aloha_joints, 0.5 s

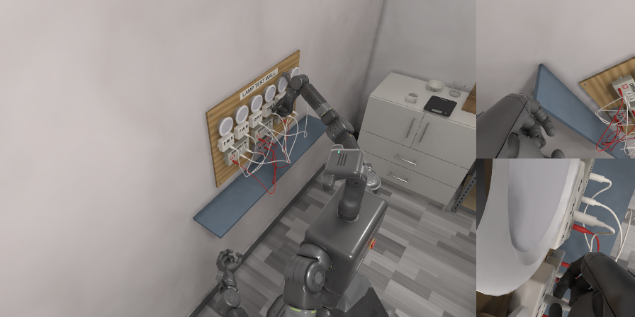R joints 93 50 -54 43 80 -97 102, 601 -462 1180, 44 74 -51, 1 -57 -82, 0, tips 17 36 106, 18 57 108, 7 45 63, -10 44 56, -22 42 50. L joints -32 47 17 130 106 -38 44, 315 197 1009, 7 -100 -6, -94 -8 32, 9, tips 17 -30 106, 17 -64 108, 6 -43 74, -10 -40 66, -21 -38 59. Torso joints 335. Base. Camera -169 691 2149, 49 -55 -68, -78 -63 -5
[-0.564, 0.814, 0.298, 2.270, 1.845, -0.655, 0.764, 0.09, 0.017, -0.030, 0.106, 0.017, -0.064, 0.108, 0.006, -0.043, 0.074, -0.010, -0.040, 0.066, -0.021, -0.038, 0.059, 1.626, 0.868, -0.945, 0.759, 1.403, -1.701, 1.782, 0.00, 0.017, 0.036, 0.106, 0.018, 0.057, 0.108, 0.007, 0.045, 0.063, -0.010, 0.044, 0.056, -0.022, 0.042, 0.050, 0.335, 0.000, 0.000, 0.000]

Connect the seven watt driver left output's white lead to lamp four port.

[-0.567, 0.813, 0.301, 2.271, 1.847, -0.656, 0.762, 0.09, 0.017, -0.031, 0.106, 0.018, -0.065, 0.108, 0.006, -0.044, 0.073, -0.010, -0.040, 0.066, -0.021, -0.039, 0.059, 1.607, 0.897, -0.933, 0.816, 1.417, -1.703, 1.801, 0.00, 0.022, 0.055, 0.094, 0.023, 0.037, 0.093, 0.007, 0.045, 0.063, -0.010, 0.044, 0.056, -0.021, 0.042, 0.051, 0.336, 0.000, 0.000, 0.000]
